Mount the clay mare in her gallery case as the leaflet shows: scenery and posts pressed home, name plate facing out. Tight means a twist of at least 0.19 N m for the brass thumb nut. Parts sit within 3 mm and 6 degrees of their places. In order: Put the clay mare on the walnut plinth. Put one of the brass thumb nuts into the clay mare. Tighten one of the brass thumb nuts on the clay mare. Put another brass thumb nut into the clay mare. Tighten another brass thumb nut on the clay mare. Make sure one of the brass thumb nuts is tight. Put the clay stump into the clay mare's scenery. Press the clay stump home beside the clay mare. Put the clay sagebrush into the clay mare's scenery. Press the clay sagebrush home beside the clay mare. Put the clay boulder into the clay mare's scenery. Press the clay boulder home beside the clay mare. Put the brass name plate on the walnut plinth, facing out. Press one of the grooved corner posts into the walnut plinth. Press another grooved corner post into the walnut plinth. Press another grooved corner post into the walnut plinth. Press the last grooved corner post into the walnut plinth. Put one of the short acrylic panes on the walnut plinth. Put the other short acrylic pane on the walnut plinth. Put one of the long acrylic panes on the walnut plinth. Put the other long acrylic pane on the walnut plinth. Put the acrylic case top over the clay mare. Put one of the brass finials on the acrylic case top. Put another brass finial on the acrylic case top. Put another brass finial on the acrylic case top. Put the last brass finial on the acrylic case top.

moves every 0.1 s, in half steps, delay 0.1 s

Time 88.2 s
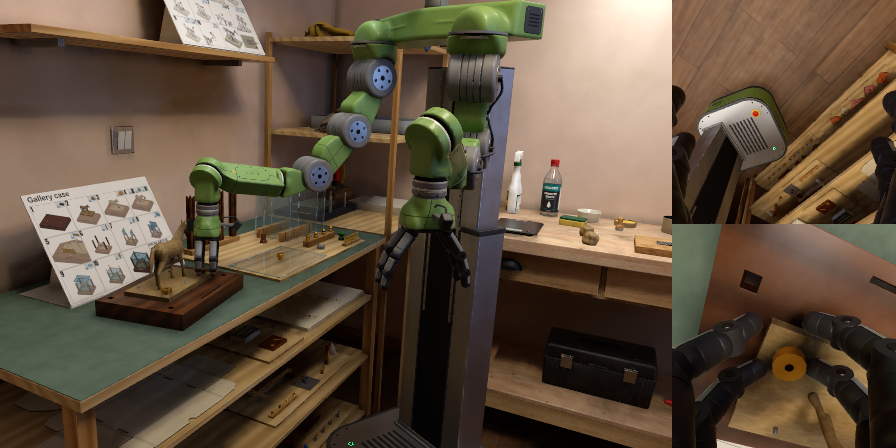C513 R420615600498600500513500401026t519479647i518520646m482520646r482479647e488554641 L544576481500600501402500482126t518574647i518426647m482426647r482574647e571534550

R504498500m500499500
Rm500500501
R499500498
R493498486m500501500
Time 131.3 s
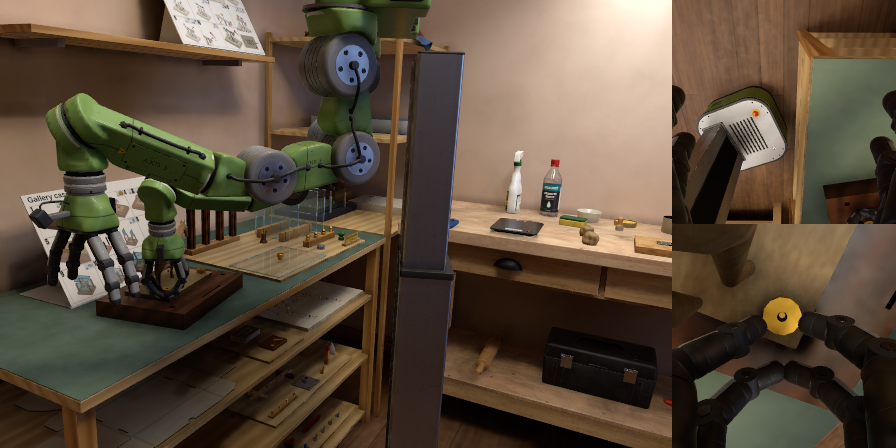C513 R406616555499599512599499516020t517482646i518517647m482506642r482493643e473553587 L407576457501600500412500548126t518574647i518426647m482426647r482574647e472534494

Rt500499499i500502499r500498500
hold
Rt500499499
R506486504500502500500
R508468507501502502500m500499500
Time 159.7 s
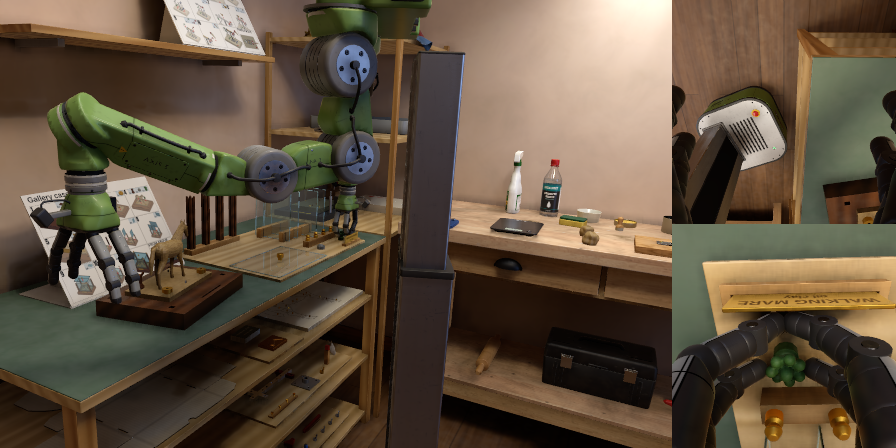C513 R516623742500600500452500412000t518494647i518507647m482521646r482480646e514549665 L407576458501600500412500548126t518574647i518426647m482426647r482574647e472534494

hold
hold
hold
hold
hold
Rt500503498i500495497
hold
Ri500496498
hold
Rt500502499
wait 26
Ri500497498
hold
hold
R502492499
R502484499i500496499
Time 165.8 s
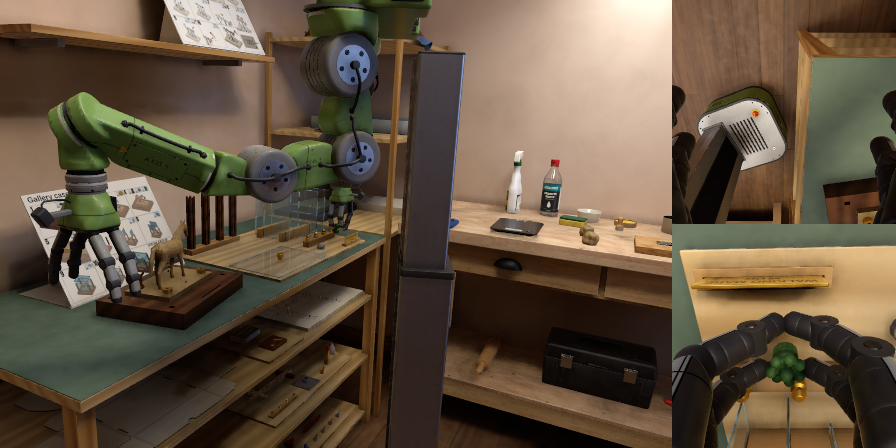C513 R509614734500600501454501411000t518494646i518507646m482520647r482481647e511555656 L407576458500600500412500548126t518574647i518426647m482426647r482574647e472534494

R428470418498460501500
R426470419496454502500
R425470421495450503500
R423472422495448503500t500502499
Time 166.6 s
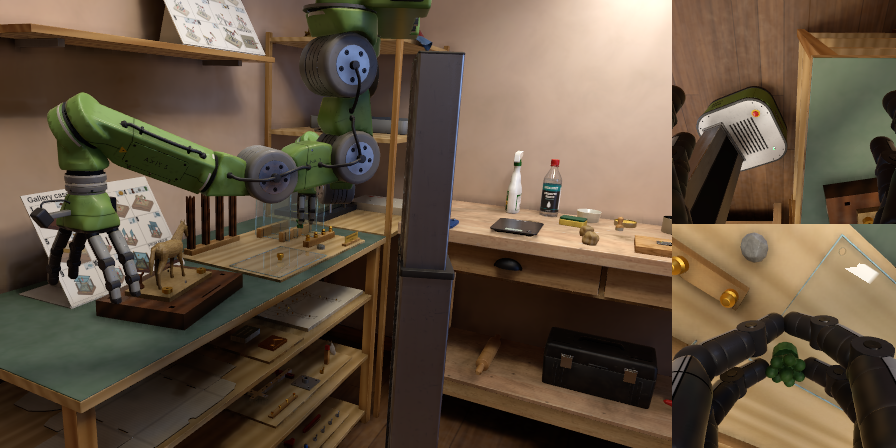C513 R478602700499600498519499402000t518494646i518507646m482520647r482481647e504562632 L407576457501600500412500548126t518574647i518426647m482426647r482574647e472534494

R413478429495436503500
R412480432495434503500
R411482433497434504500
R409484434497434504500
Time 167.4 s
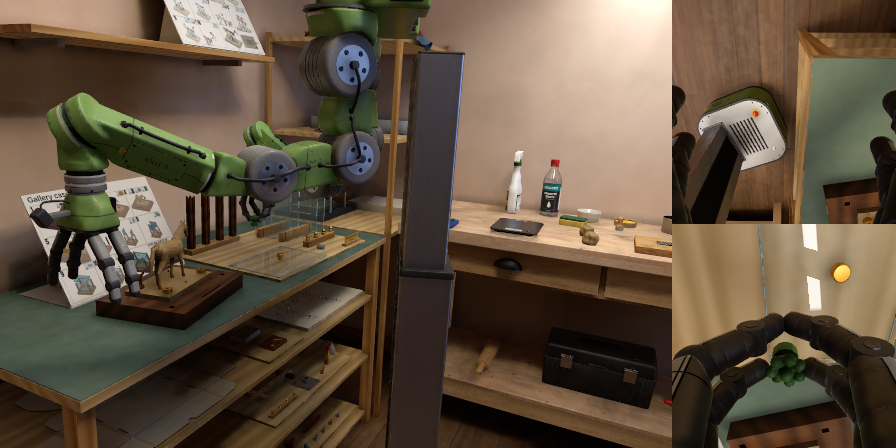C513 R441595671501600495590497456000t518494646i518507646m482520647r482481647e495556625 L407576457501600500412500548126t518574647i518426647m482426647r482574647e472534494

R418502425500438504500
R420506421500438504500
R423508418502438504500
R428510413502440504500
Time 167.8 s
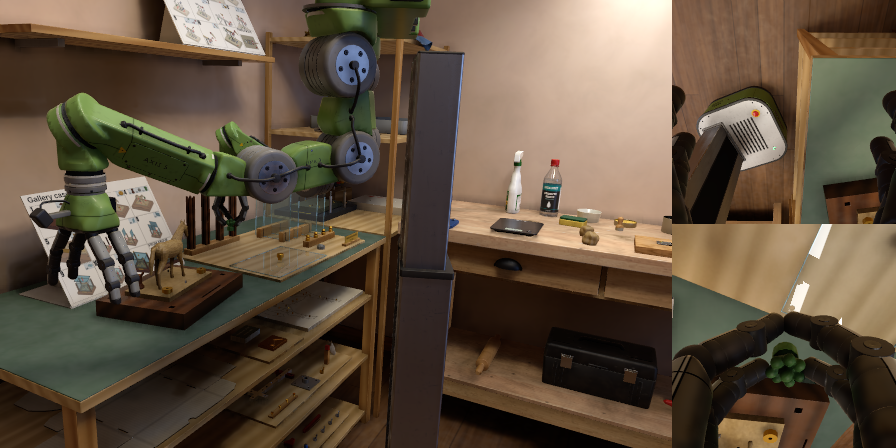C513 R424595656502600496600498500000t518494646i518507646m482520647r482481647e488555623 L407576457501600500412500548126t518574647i518426647m482426647r482574647e472534494

R431514411502444504500
R435516410500446504500
R438518408500446504500
R440518407500450504500
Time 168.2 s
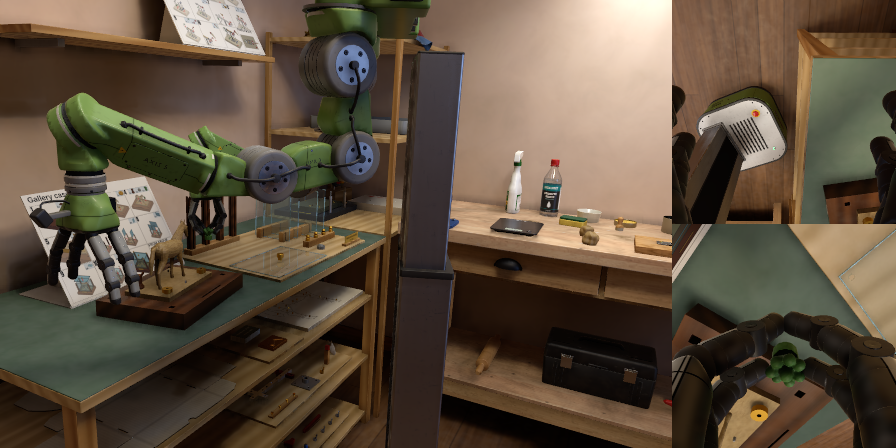C513 R409598637502600498592499540000t518494646i518507646m482520647r482481647e480555618 L407576457501600500412500548126t518574647i518426647m482426647r482574647e472534494

R442520406500452504500
R446520409499456503500
R452522412499462503500
R460518424499470503500
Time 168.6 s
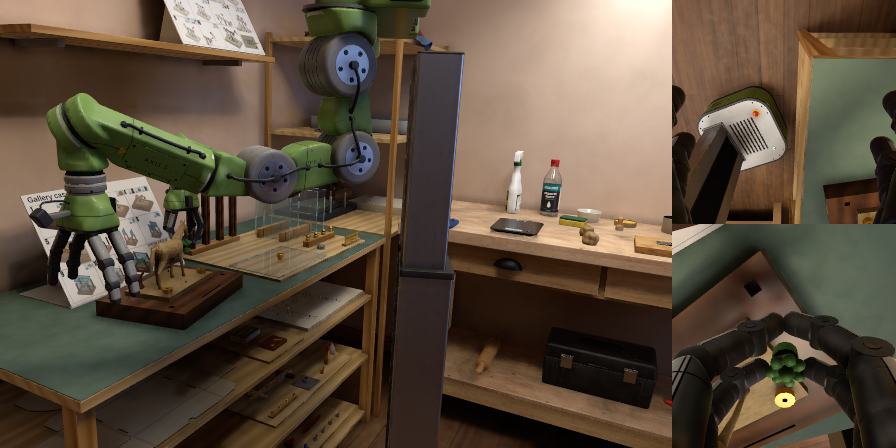C513 R396603615502600499570499572000t518494646i518507646m482520647r482481647e470553611 L407576457501600500412500548126t518574647i518426647m482426647r482574647e472534494

R469514442499478503500
R480510461499486503500
R488506477499492503500
R496502491
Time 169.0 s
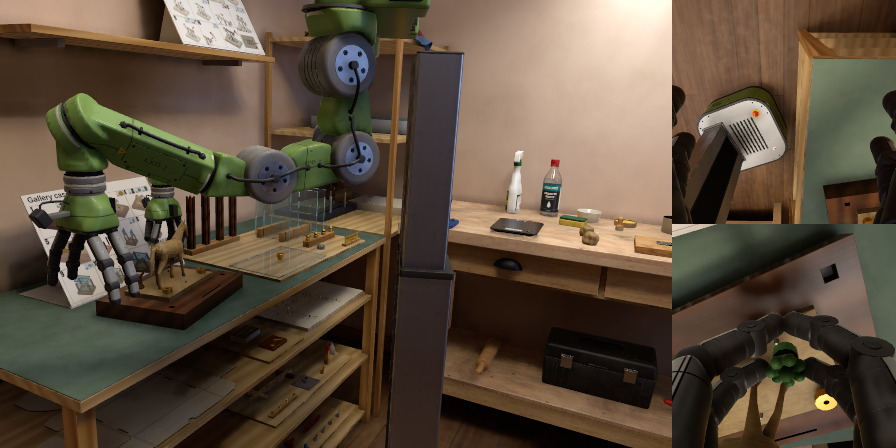C513 R390606604501600500559499581000t518494646i518507646m482520647r482481647e466551607 L407576457501600500412500548126t518574647i518426647m482426647r482574647e472534494

hold
hold
hold
R503500501
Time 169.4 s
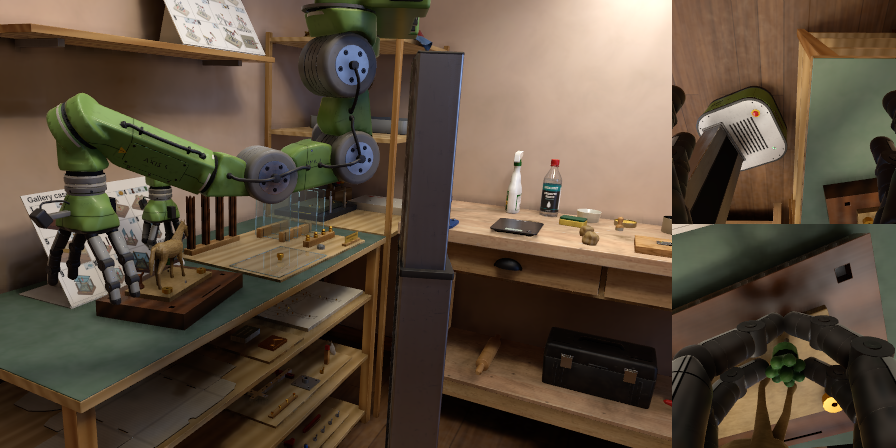C513 R389607603500600499558500581000t518494646i518507646m482520647r482481647e466551607 L407576457500600500412500548126t518574647i518426647m482426647r482574647e472534494

hold
R503502501503500501500
R503506501504500500500
R504510500504500500500
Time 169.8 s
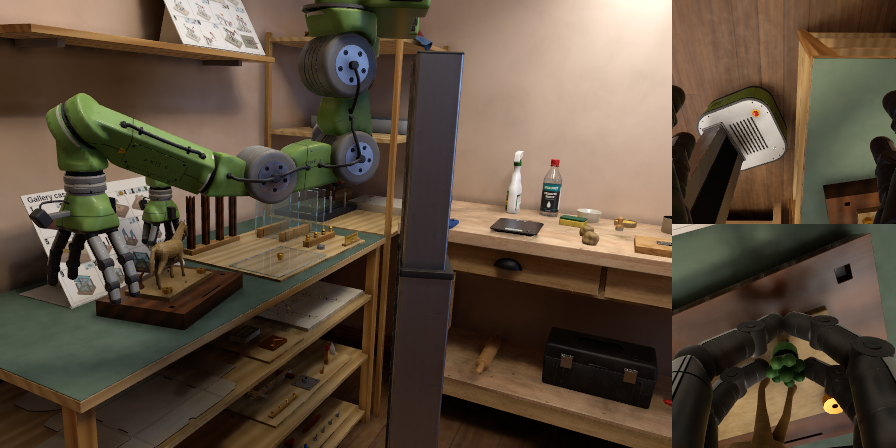C513 R389607603500600501558499581000t518494646i518507646m482520647r482481647e466552607 L407576457501600500412500548126t518574647i518426647m482426647r482574647e472534494

R503510501
R503510501503500501500
R503508501
R504508503
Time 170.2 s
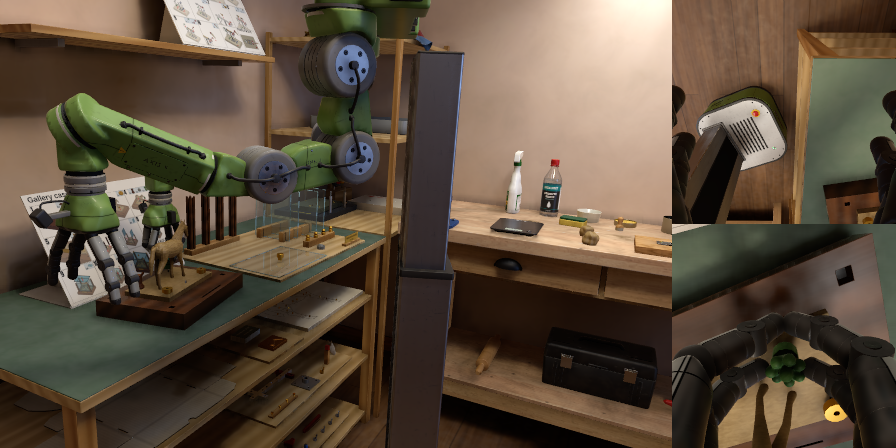C513 R389610603500600503558498581000t518494646i518507646m482520647r482481647e466552607 L407576457501600500412500548126t518574647i518426647m482426647r482574647e472534494

R504508503
R503508501
R503506501
hold
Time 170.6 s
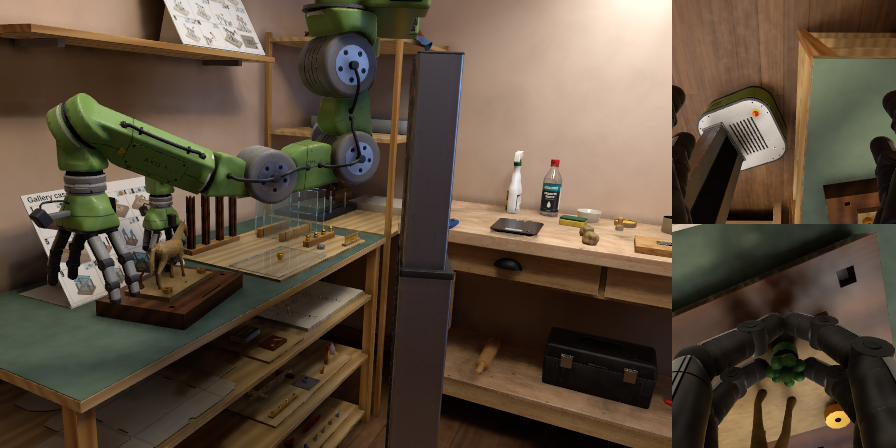C513 R390612603500600503558497581000t518494646i518507646m482520647r482481647e467553606 L407576457501600500412500548126t518574647i518426647m482426647r482574647e472534494

hold
hold
hold
R502498504
hold
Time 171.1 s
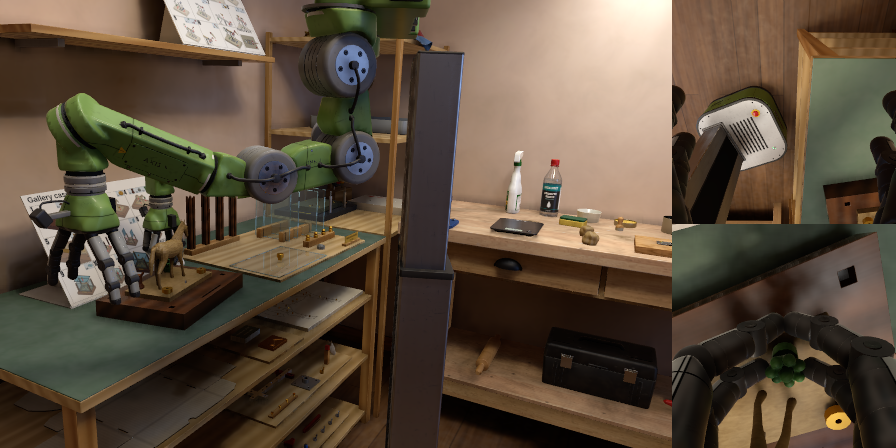C513 R390612603500600503558497581000t518494646i518507646m482520647r482481647e467553606 L407576457501600500412500548126t518574647i518426647m482426647r482574647e472534494

hold
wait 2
Rt500497500i500502500m500497499r500503499
Rt500488501i500511501m500501500r500499500
Rt500482501i500517501m500503500r500496500
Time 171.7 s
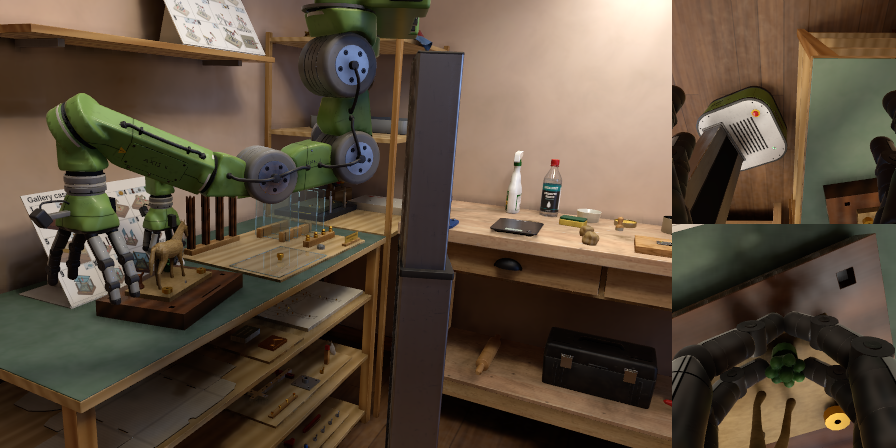C513 R390612603500600503558498581000t518493646i518507646m482520647r482481647e467553607 L407576457501600500412500548126t518574647i518426647m482426647r482574647e472534494

Rt500485500m500504500r500495500
hold
Rr500498500
Ri500501499
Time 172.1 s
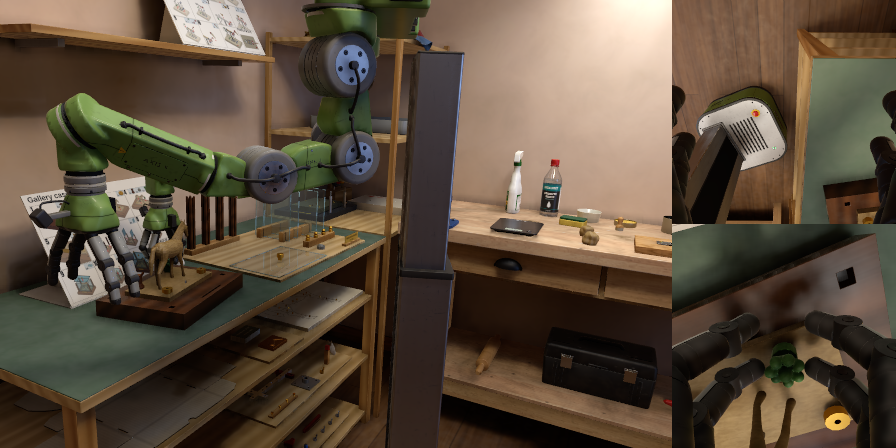C513 R390612603500600503558498581032t518475646i518524647m482524647r482476647e467553607 L407576457501600500412500548126t518574647i518426647m482426647r482574647e472534494

R503496501t500501500
R503488501
R503478501m500499500
R504472503
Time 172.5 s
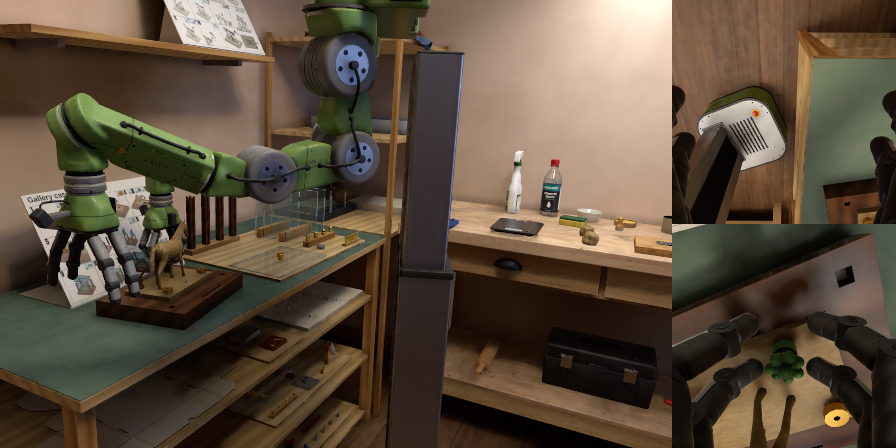C513 R390610603500600503558498581031t518476646i518524646m482524647r482476647e467552607 L407576457501600500412500548126t518574647i518426647m482426647r482574647e472534494

R504472503
R501480502
hold
hold
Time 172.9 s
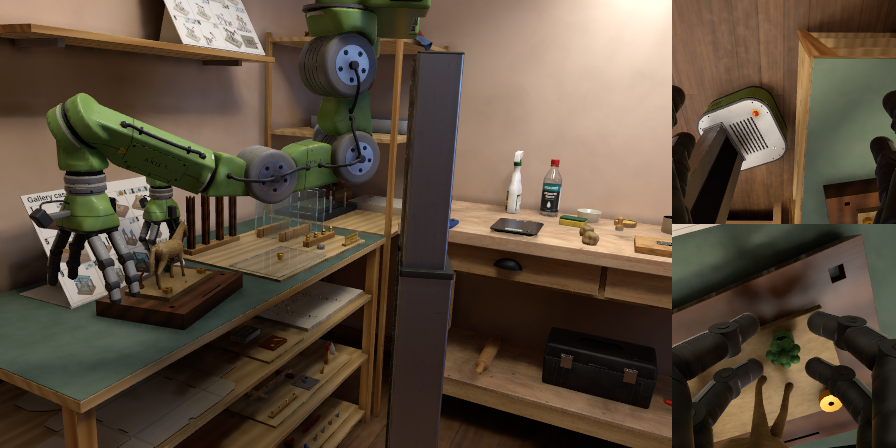C513 R390606603500600503558498581031t518476646i518524646m482523647r482476647e467551607 L407576457501600500412500548126t518574647i518426647m482426647r482574647e472534494

Rt500502500i500498500m500497500r500503500
Rt500504500i500496500m500495500r500505500
Rt500504500i500496500m500495500r500505500
Rt500504500i500496500m500495500r500505500
Rt500504500i500496500m500495500r500505500
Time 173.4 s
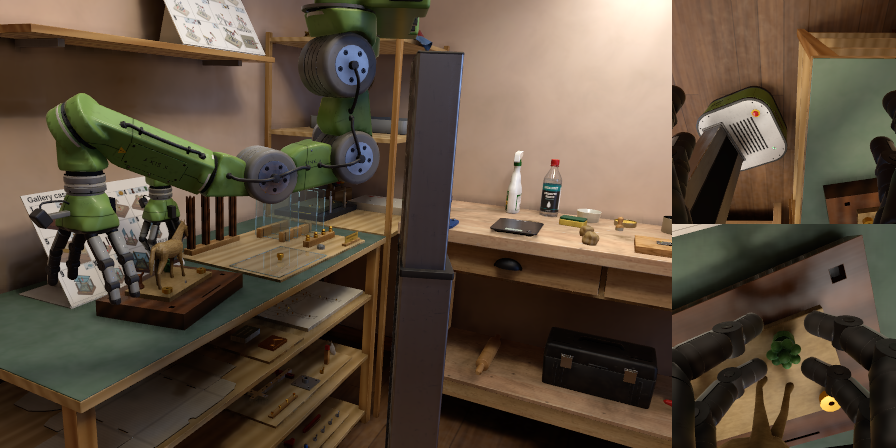C513 R390606603500600503558497581025t518480646i518521646m482519647r482480647e466551607 L407576457501600500412500548126t518574647i518426647m482426647r482574647e472534494

Rt500504500i500496500m500495500r500505500
Rt500504500i500496500m500495500r500505500
Rt500504500i500496500m500495500r500505500
Rt500504500i500496500m500495500r500505500
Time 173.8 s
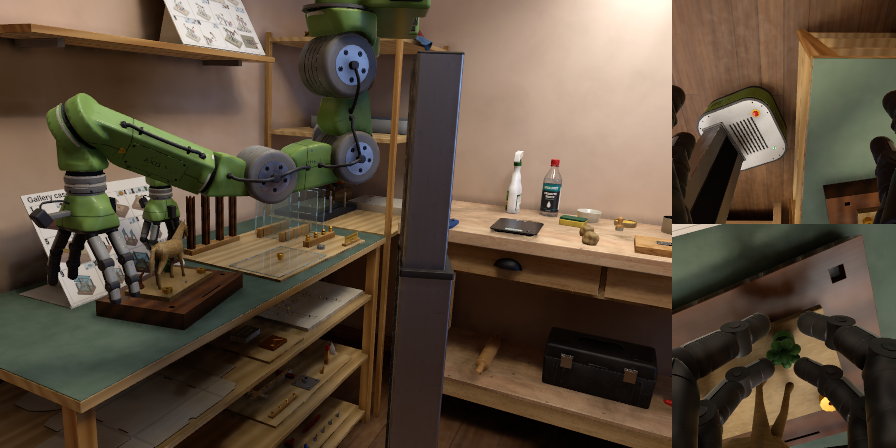C513 R390606603500600503558498581016t518485646i518516646m482514647r482485647e466551607 L407576457501600500412500548126t518574647i518426647m482426647r482574647e472534494

Rt500504501i500496501m500495500r500506500
Rt500504501i500496501m500494500r500506500
Rt500505500i500495500m500494500r500506500
Rt500506500i500494500
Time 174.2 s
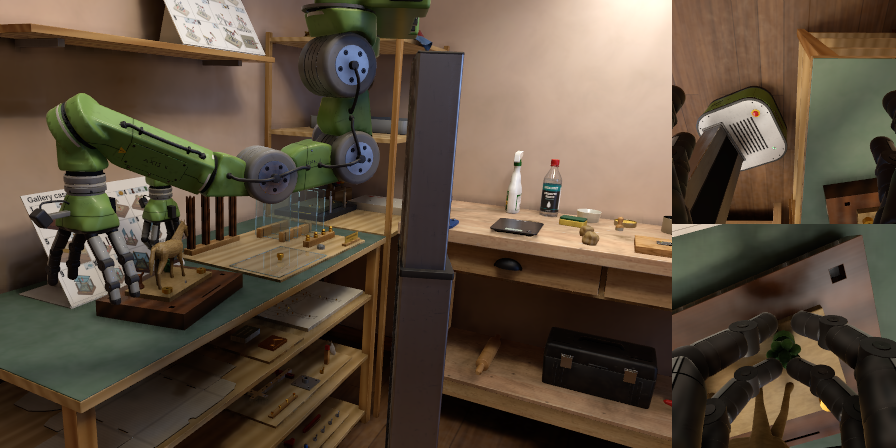C513 R390606603500600503558498581007t518489647i518512647m482508647r482492647e466551607 L407576457501600500412500548126t518574647i518426647m482426647r482574647e472534494

Ri500494499
Rt500503499i500495498m500493497r500507497
Rt500511494i500483491m500482490r500519490
Rt500513493i500481490m500479489r500521489
Rt500507496i500489495m500487494r500513494
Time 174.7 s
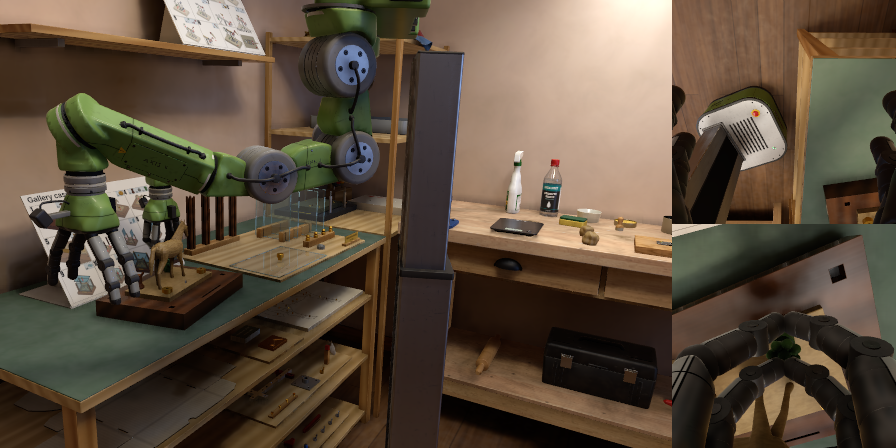C513 R390606603500600503558498581000t518495646i518506646m482505647r482494647e466551607 L407576457501600500412500548126t518574647i518426647m482426647r482574647e472534494

Rt500502499i500496499m500494498r500506498
R503500501
R503504501m500494497r500506497
R503506501m500494497
R503508501r500506497
R504510503i500496498m500493497r500507497
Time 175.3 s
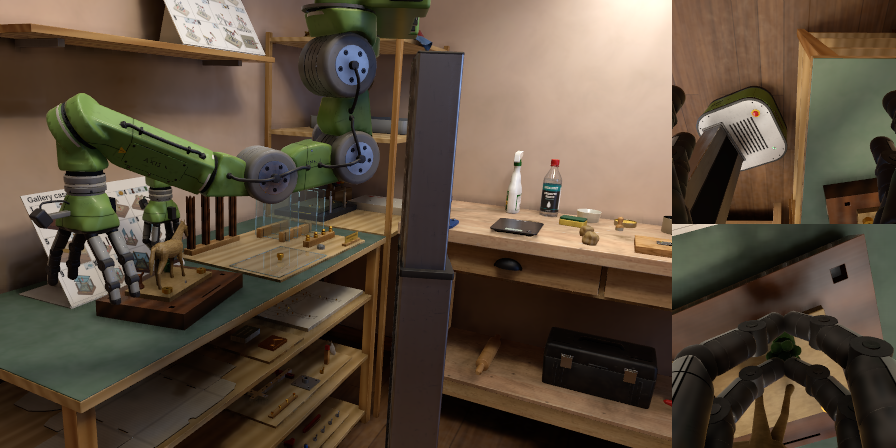C513 R390607603500600503558498581000t518494646i518507647m482506647r482495647e467552607 L407576457501600500412500548126t518574647i518426647m482426647r482574647e472534494

R504512503
R504516503m500494498r500505498
R504522503t500502498
R504524503
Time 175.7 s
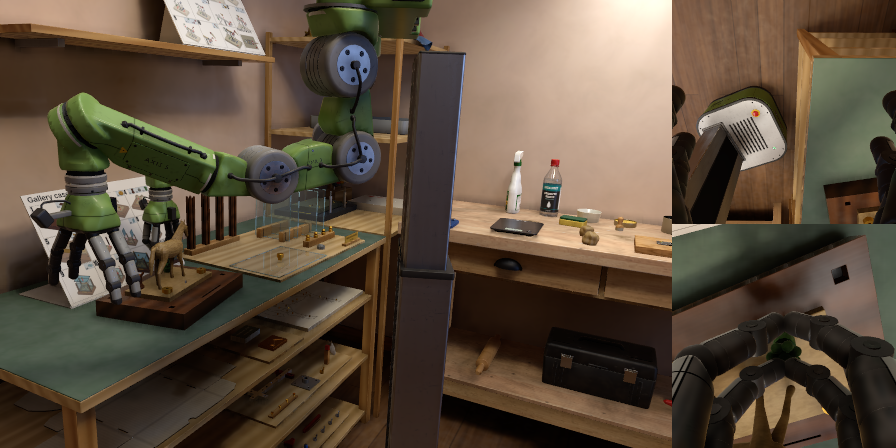C513 R389607603500600503558498581000t518494646i518507646m482506647r482494647e466551607 L408576457500600500412500548126t518574647i518426647m482426647r482574647e472534494

R505526502m500494497r500505498
R506526504
hold
R502500504
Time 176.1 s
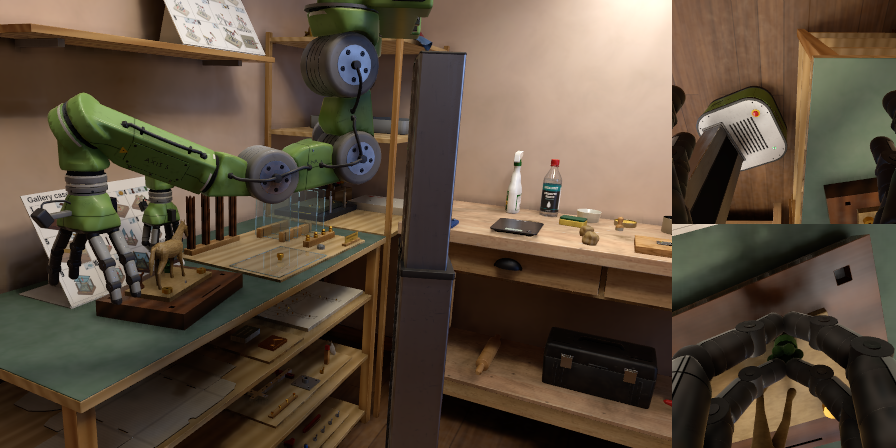C513 R389608603500600502558498581000t518494646i518507646m482508646r482494646e466551607 L408576457500600500412500548126t518574647i518426647m482426647r482574647e472534494

hold
hold
hold
hold
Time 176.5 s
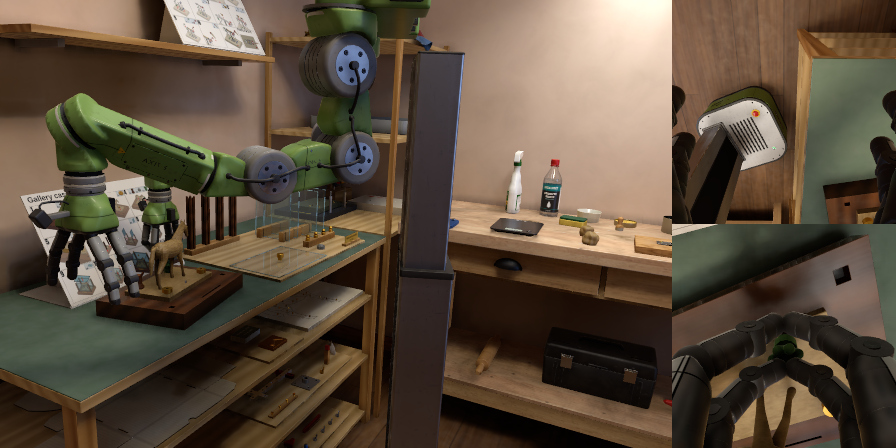C513 R389608603500600503558498581000t518494646i518507646m482508647r482495646e466551607 L407576457501600500412500548126t518574647i518426647m482426647r482574647e472534494

hold
R505488502
R507472505i500497499r500504498
R512470514t500497500i500502499m500502499r500497499
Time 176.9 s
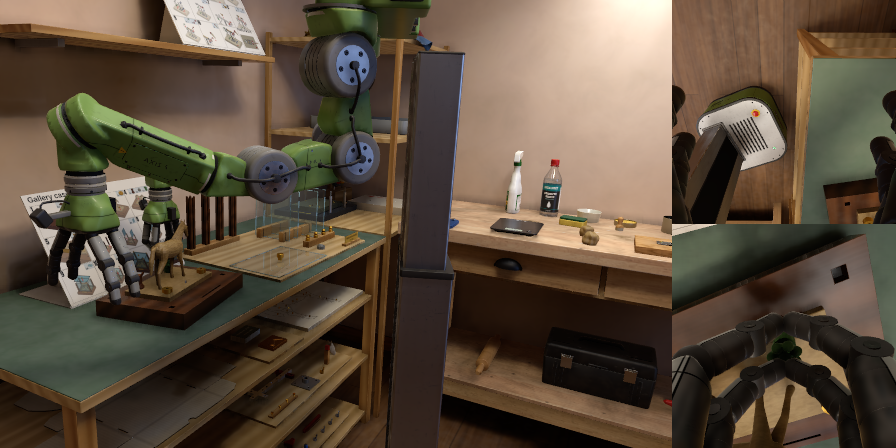C513 R390606603500600503558498581000t518494646i518507646m482505646r482495646e466551607 L407576457501600500412500548126t518574647i518426647m482426647r482574647e472534494

R520476526500504500500t500487501i500513501m500515501r500484501
R538482548500516500500t500481501i500519501m500523501r500477501
R550480569500528500500i500517501m500520501r500480501
R562484583500540500500m500511500r500489500
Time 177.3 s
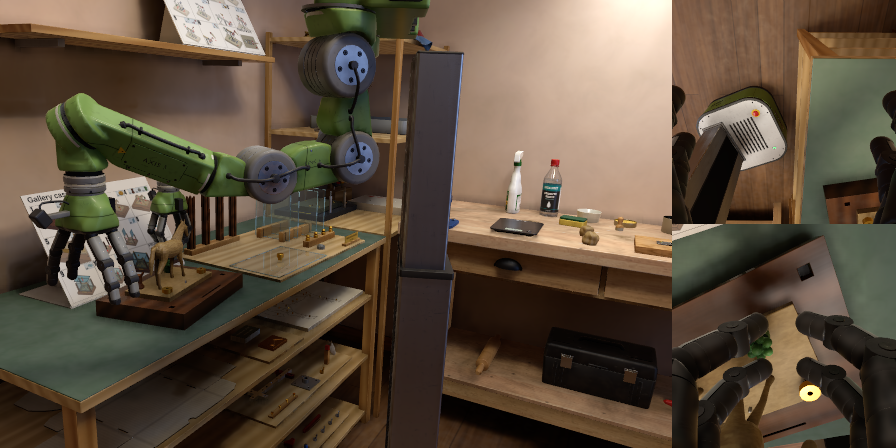C513 R395601610500600503564498577024t518479647i518519647m482521647r482479647e470552609 L407576457501600500412500548126t518574647i518426647m482426647r482574647e472534494

R567484590500548500500
R571488590500554500500r500500499
R571488588499556498500m500499500r500501500
R574490586499560498500
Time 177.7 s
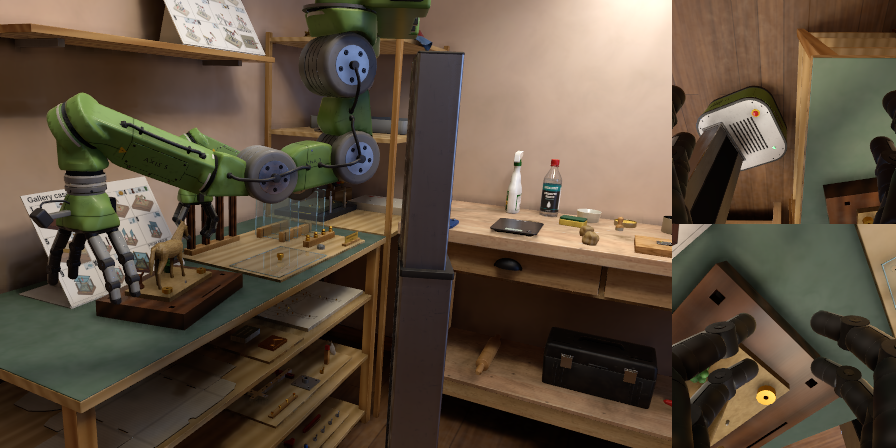C513 R408598628499600502586499550036t518474647i518526647m482527647r482473646e481555614 L407576457501600500412500548126t518574647i518426647m482426647r482574647e472534494

R573492584502564499500i500499500
R576496581502566499500t500501500m500499500r500501500
R576498576500564500500
R577502573500564500500m500499500r500501500
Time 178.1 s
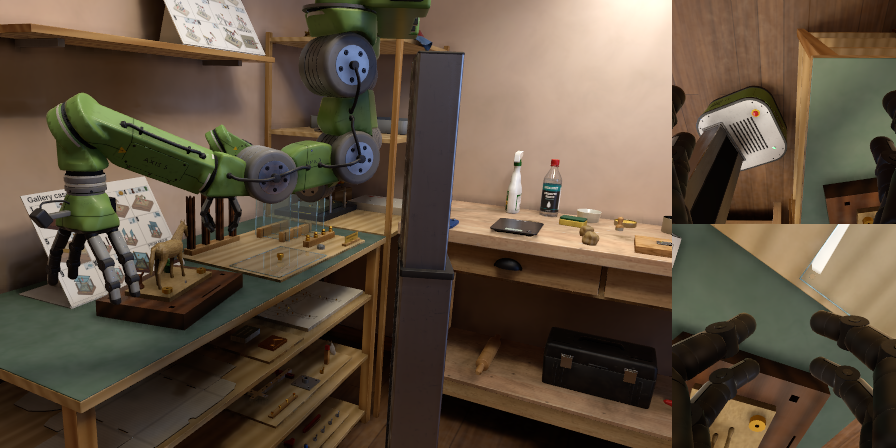C513 R423596645500600502600500507035t518474647i518525647m482526647r482474647e490557618 L407576457501600500412500548126t518574647i518426647m482426647r482574647e472534494

R578506571502564499500m500499500r500501500
R578508566500566500500r500501500
R580510565500566500500
R581514564500564500500
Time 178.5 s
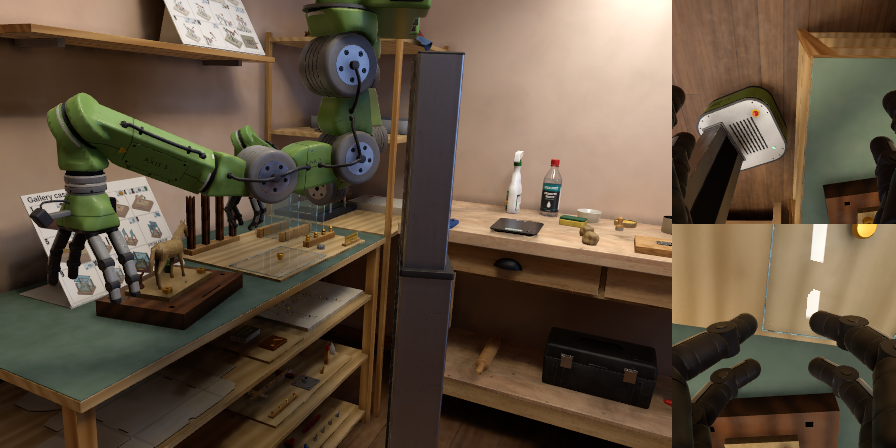C513 R438597660499600501592501462034t518475647i518525647m482525647r482474647e498559618 L407576457501600500412500548126t518574647i518426647m482426647r482574647e472534494

R582516562501564497500
R584518561499564498500
R587522562500564500500
R589526563500564500500
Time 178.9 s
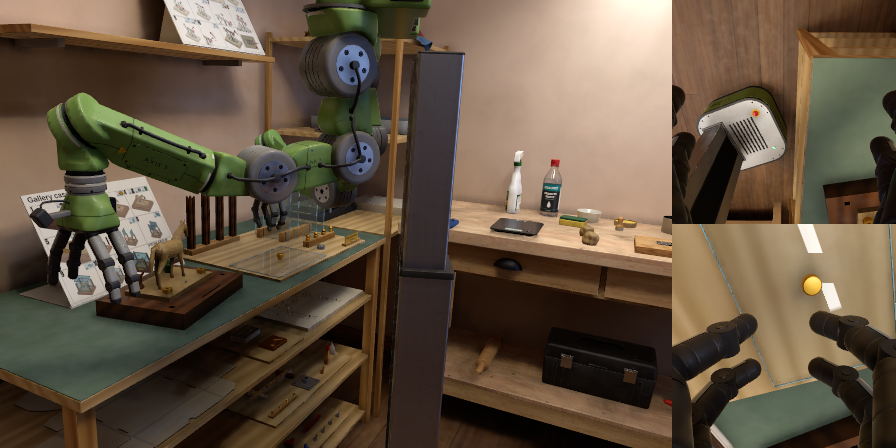C513 R457602675499600501561501421034t518475647i518525647m482525647r482475647e505562618 L407576457501600500412500548126t518574647i518426647m482426647r482574647e472534494

R589526563499564498500
R588528565501562497500
R587530566502558499500
R586532569502556499500
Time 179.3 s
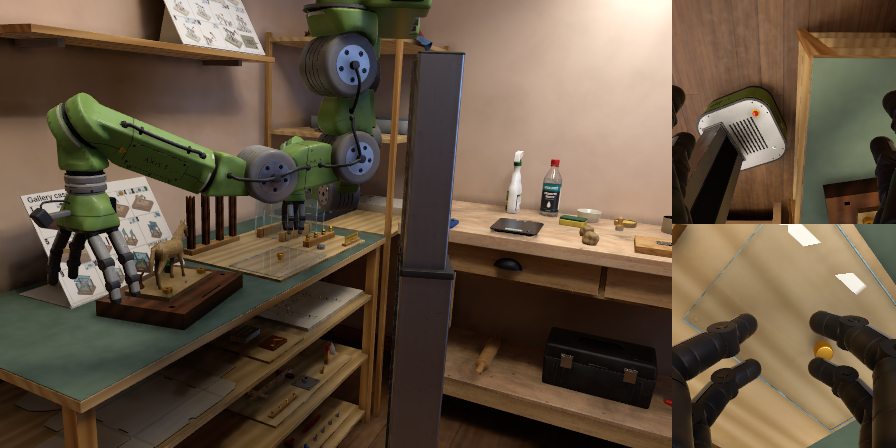C513 R473607687500600500526500404034t518475647i518525647m482525647r482475647e506564620 L407576457500600500412500548126t518574647i518426647m482426647r482574647e472534494

R584532570500552500500
R580532570499548498500
R573530566501542497500
R560526557502532499500
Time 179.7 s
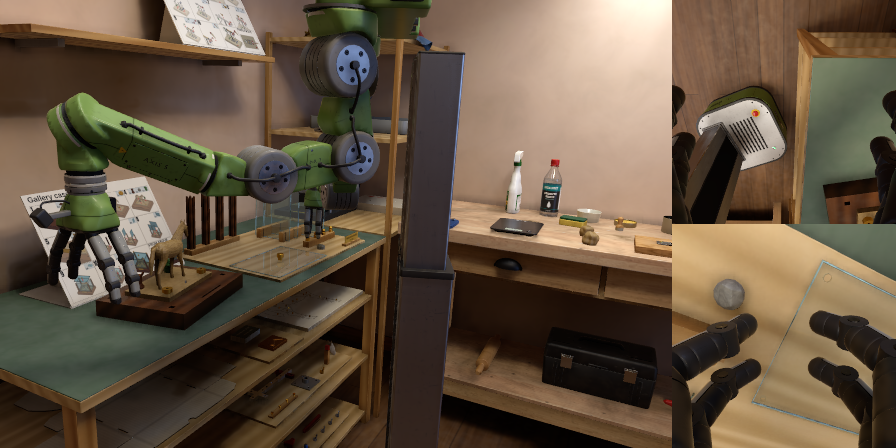C513 R491614703500600499487499401034t518475647i518525647m482525647r482475647e508565629 L407576457500600500412500548126t518574647i518426647m482426647r482574647e472534494

R547522546502522499500
R531514531502512499500
R519508520
R511502508
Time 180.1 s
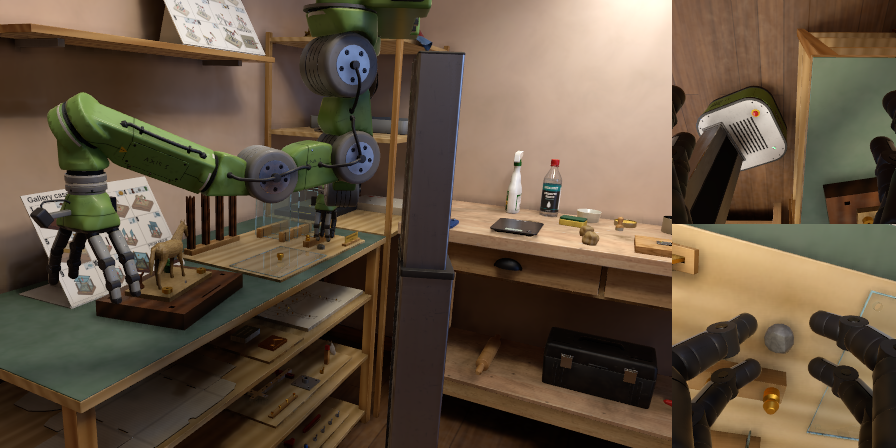C513 R497618710500600499477499403034t518475647i518525647m482525647r482475647e509564634 L407576458500600500412500548126t518574647i518426647m482426647r482574647e472534494

R505500502502500499500
hold
hold
hold
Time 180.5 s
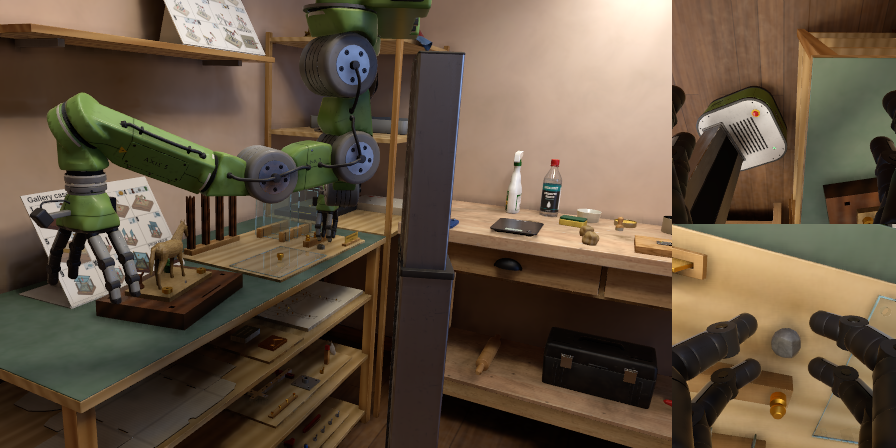C513 R498618711500600500476500403034t518475647i518525647m482525647r482475647e509564635 L407576457501600500412500548126t518574647i518426647m482426647r482574647e472534494

hold
hold
R499498498
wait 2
R502500499
hold
R504506498
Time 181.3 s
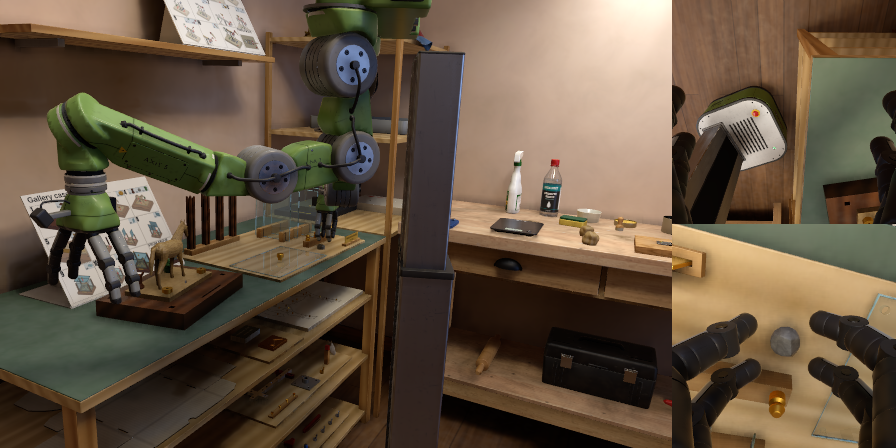C513 R498618710500600500477500403034t518475647i518525647m482525647r482475647e509564635 L407576457501600500412500548126t518574647i518426647m482426647r482574647e472534494

R504514498
R503524496501502502500
R504534498
R504534498
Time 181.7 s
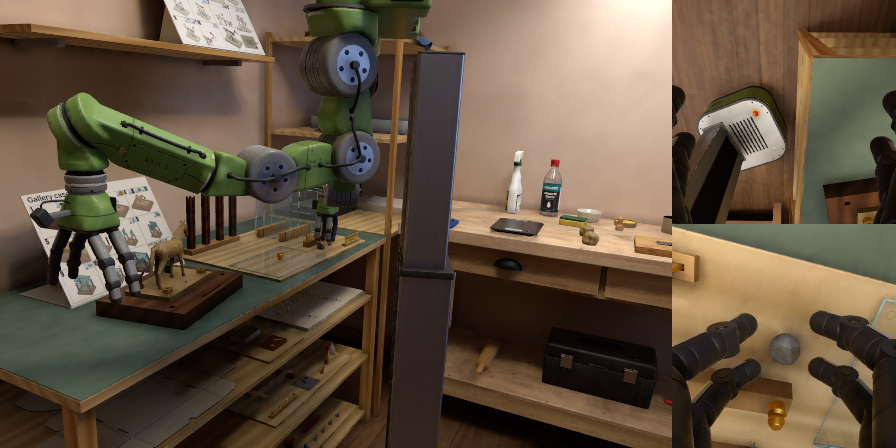C513 R498623710500600500476500403034t518475647i518525647m482525647r482475647e509565634 L407576457501600500412500548126t518574647i518426647m482426647r482574647e472534494

R502526499
R501516497
hold
hold
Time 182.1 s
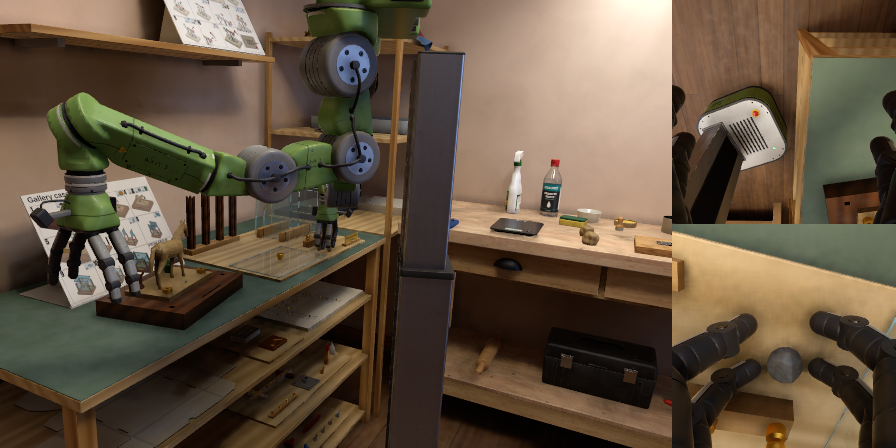C513 R498627710500600500476500403034t518475647i518525647m482525647r482475647e509565634 L407576457501600500412500548126t518574647i518426647m482426647r482574647e472534494

Rt500503500i500497500m500497500r500503500
Rt500505500i500495500m500495500r500505500
Rt500505500r500505500
Rt500505500i500495500m500495500r500505500
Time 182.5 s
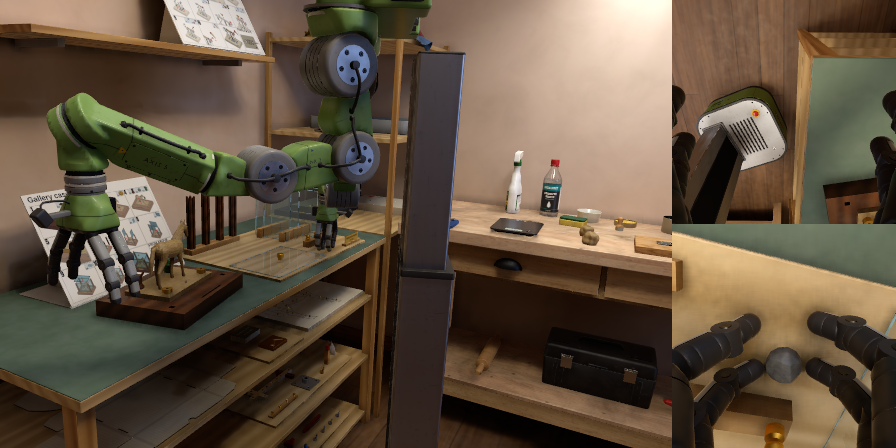C513 R498627710500600500476500403027t518479647i518522646m482522647r482478647e509565634 L407576457501600500412500548126t518574647i518426647m482426647r482574647e472534494

Rt500505500i500495500m500495500r500505500
Rt500505500i500495500m500498500r500502500
Rt500505500i500495500m500500499r500500499
Rt500505500i500495500m500500499r500500499
